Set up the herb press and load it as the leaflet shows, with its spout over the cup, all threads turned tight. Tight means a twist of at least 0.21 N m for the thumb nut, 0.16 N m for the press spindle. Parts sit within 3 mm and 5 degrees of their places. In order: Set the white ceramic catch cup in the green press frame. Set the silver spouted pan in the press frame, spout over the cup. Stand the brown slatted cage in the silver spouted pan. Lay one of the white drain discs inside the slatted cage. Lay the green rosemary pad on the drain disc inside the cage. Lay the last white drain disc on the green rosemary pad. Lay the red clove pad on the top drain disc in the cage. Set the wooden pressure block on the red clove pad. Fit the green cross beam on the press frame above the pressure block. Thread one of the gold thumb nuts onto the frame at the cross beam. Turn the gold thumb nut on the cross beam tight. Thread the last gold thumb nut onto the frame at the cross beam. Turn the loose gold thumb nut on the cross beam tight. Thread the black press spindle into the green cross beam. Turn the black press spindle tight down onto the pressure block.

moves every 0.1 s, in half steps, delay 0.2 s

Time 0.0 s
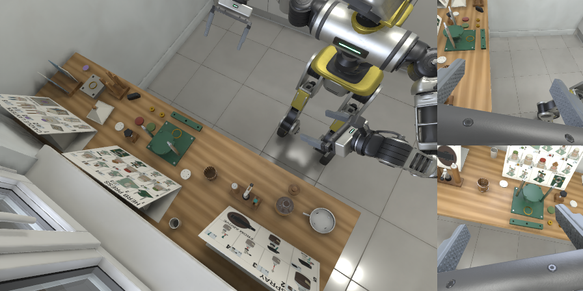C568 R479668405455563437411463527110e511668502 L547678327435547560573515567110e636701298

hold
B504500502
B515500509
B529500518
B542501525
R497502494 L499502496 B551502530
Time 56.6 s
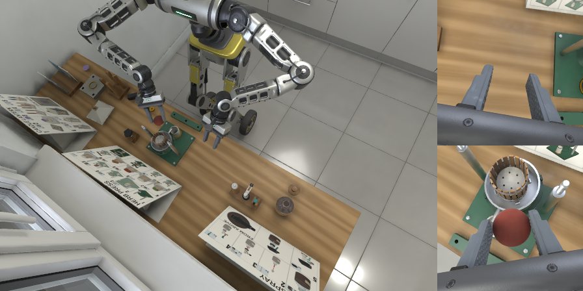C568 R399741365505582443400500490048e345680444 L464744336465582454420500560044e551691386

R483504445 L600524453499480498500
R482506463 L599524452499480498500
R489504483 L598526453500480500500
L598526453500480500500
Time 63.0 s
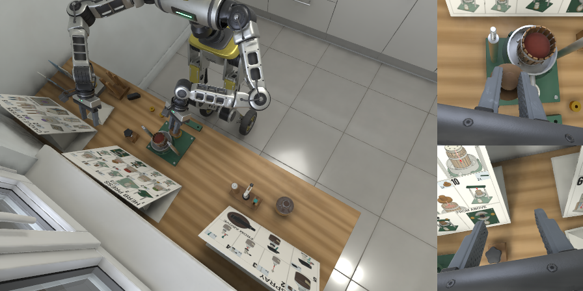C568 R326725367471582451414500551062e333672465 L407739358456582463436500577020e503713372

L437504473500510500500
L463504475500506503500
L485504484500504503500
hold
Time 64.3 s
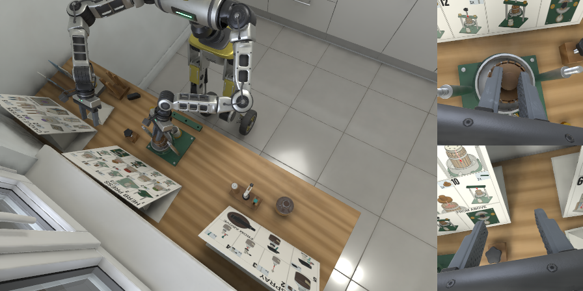C568 R326725367471582451414500551062e333672465 L395746352453582467442500581020e492714373

L500502500
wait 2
L498502501
L497502500500500497513
hold
L497500500500500500500
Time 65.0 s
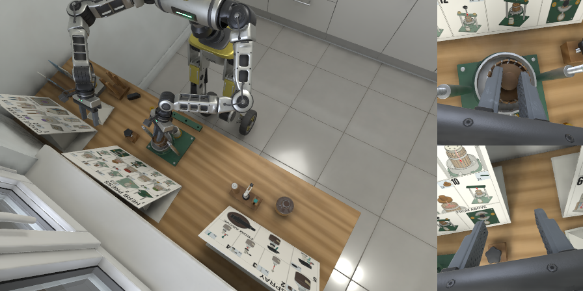C568 R326725367471582451414500551062e333672465 L395746352453582466442500581021e492714373

hold
hold
hold
L503486508500504500500
L508474514500510500517
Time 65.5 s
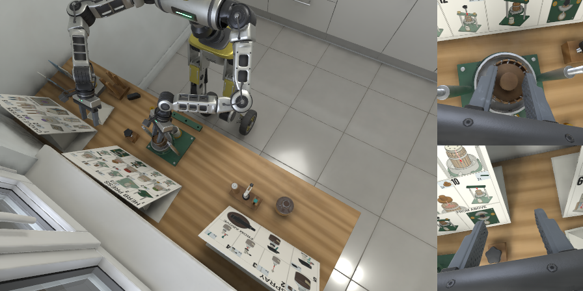C568 R326725367471582451414500551062e333672465 L395746352454582466442500581033e491714373

L518478527500520500500
L526492541501530502500
L530504545501534502500
L530510545500534500500
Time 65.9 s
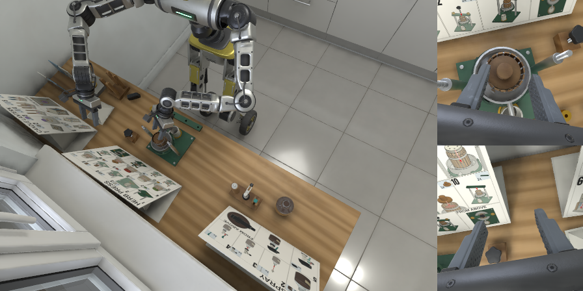C568 R326725367471582451414500551062e333672465 L399743360448582475457500590050e497713372

L528518544500534500500
L529524541500534500500
L529528538502534499500
L529532538502536499500
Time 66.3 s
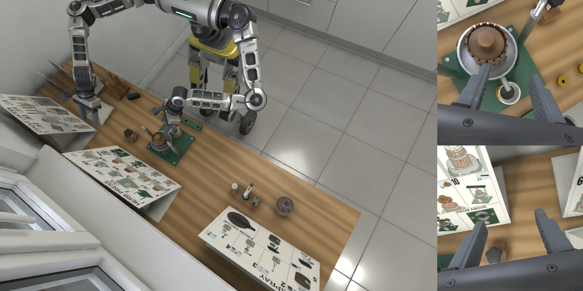C568 R326725367471582451414500551062e333672465 L405746368444582487479500598050e507713372

L528534537500536500500
L527536535500534500500
L524538532500534500500e525494503
L526542531500534500500
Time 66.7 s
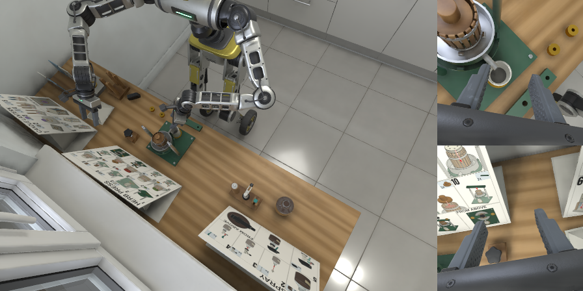C568 R326725367471582451414500551062e333672465 L412754377443582505509500600050e515713374

L525540529500534500500
L523542527502534499500
L522544526500534500500
L521546524500534500500
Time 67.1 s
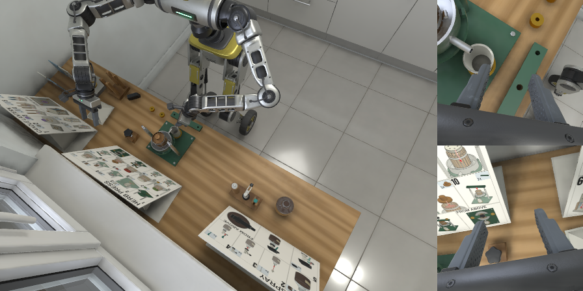C568 R326725367471582451414500551062e333672465 L417764383446582520534500594050e519713375

L517542519500530500500
L511534511500524500500
L505520506500514500500
L501506502
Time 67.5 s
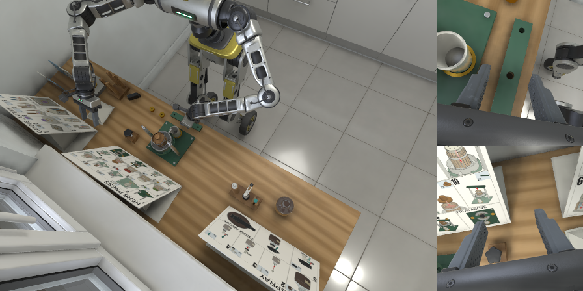C568 R326725367471582451414500551062e333672465 L420772387451582530553500585050e519714376

hold
hold
L496512501499500498500
L490526503
L489530506
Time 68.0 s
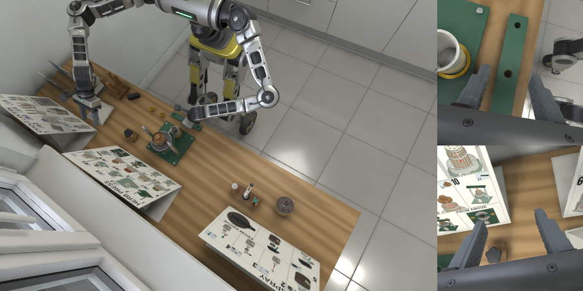C568 R326725367471582451414500551062e333672465 L420773387451582531553500585050e518715376

L492524506
L495514504
hold
hold
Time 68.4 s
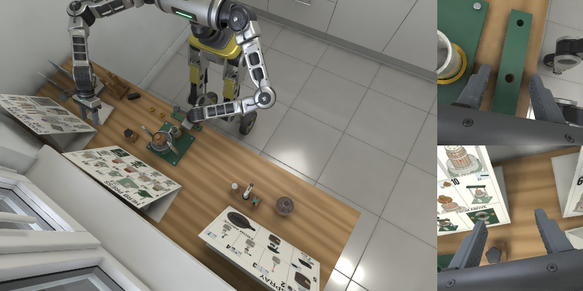C568 R326725367471582451414500551062e333672465 L418778388452582530553500585050e515718377

hold
L500500500500500500473
hold
hold
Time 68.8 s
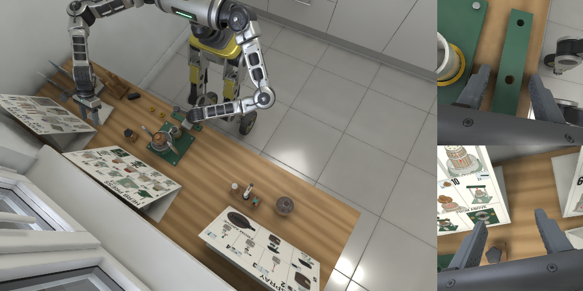C568 R326725367471582451414500551062e333672465 L418779388452582530553500585036e515718377

hold
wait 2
L502480499500500500490
L499458496
L491438484
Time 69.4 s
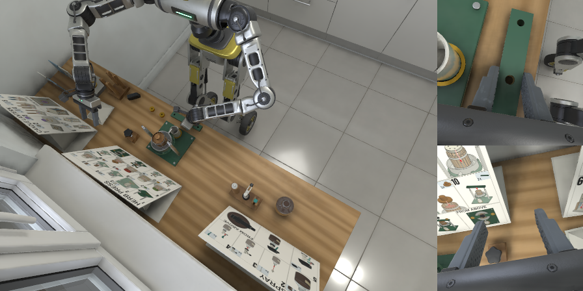C568 R326725367471582451414500551062e333672465 L418776388452582530553500585030e516717377

L485426471500502500500
L480418457
L477420450
L474422447500502500500
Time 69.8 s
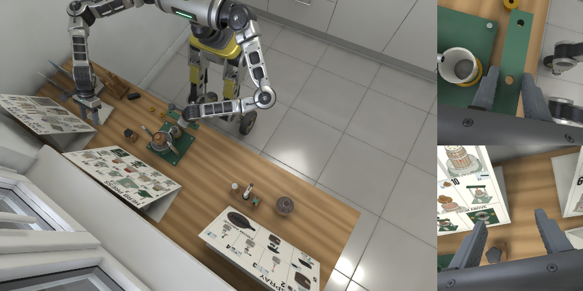C568 R326725367471582451414500551062e333672465 L415759381452582531554500584030e514711373

L473424445
L472426443500502500500
L473428442
L475432444
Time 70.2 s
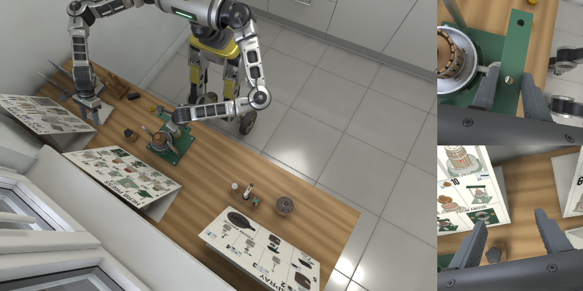C568 R326725367471582451414500551062e333672465 L409743368453582532555500583030e506705368

L475442448501502502500
L478464459
L485484471
L493494485
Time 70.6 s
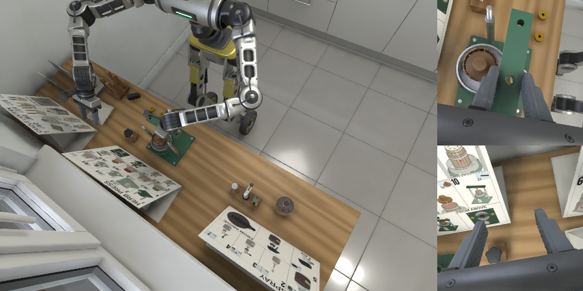C568 R326725367471582451414500551062e333672465 L404733358453582533556500583030e498699365

hold
hold
hold
L486502495
L470504490
